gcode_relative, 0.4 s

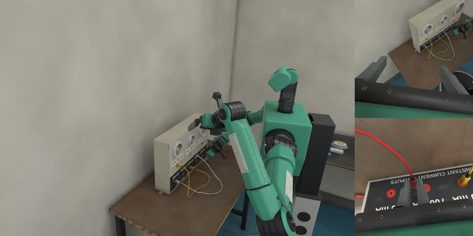R 494 -267 73, 52 -12 -84, 24 97 1, 12. L 388 386 615, 56 -54 -63, -81 -54 -25, 110. Camera 206 1312 1048, 28 -88 -38, -95 -31 1

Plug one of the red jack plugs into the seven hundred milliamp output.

T1 G91 G1 X12.1 Y20.7 Z-7.9 A-0.1 B0.0 C0.1 S0.2
T2 G91 G1 X-0.3 Y0.4 Z0.0
